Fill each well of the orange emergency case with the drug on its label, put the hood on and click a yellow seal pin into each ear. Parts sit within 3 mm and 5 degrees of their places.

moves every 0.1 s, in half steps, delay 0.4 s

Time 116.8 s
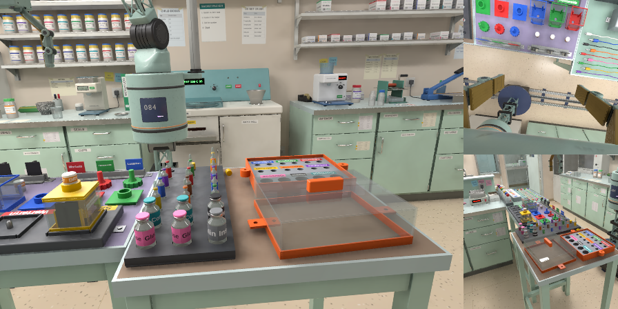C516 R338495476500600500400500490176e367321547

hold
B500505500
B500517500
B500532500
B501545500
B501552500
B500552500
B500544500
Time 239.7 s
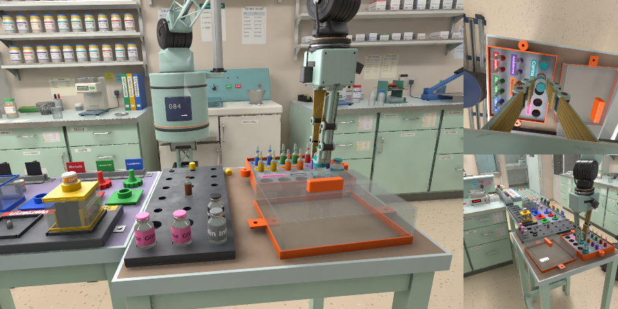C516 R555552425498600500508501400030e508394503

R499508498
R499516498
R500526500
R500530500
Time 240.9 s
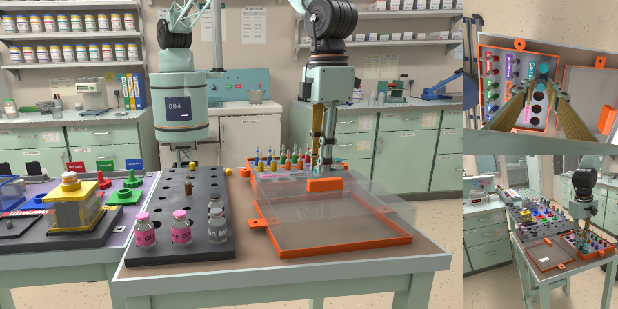C516 R555560424500600500508500400030e508399500

R499502498
R500494500
R500480500
R500458500
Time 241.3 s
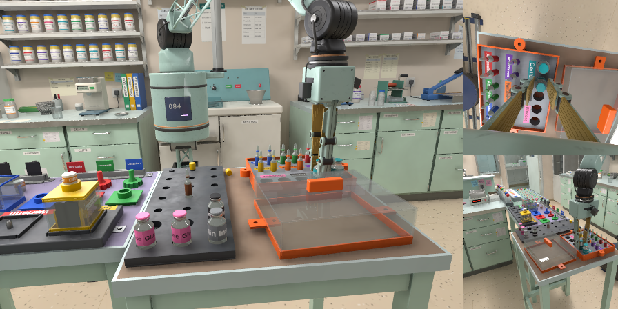C516 R555561424499600499508500400041e509399501

R499434498
R486428490
R466436473
R442460456
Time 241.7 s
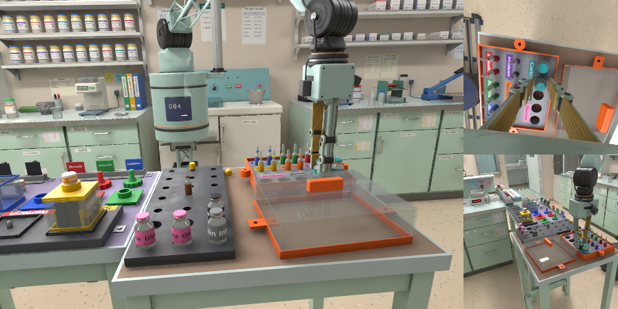C516 R555558424499600499508499400041e508398501

R421482439
R409498433
R407504427
R408504429500500500500
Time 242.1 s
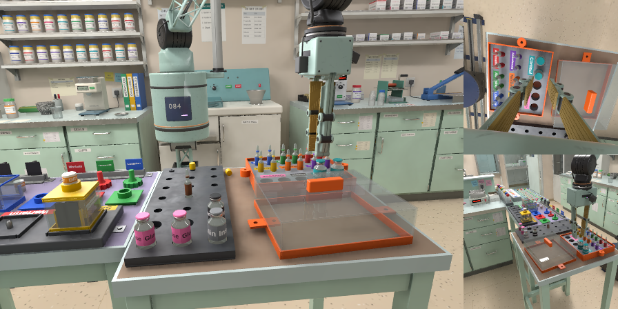C516 R550545421499600499509499400041e505389503

R408502429
R408506431
R410506430
R410502430
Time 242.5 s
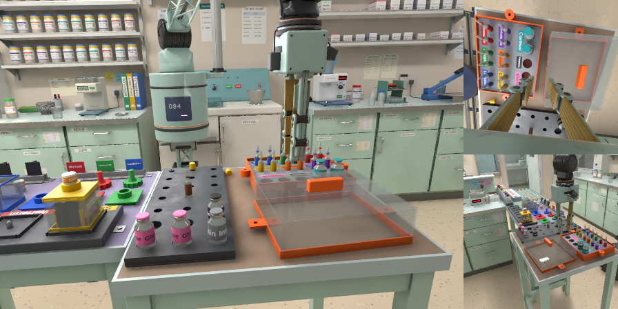C516 R530544405500600500509500400041e490392494

R408504429
R411504432
R418504436
R433504450
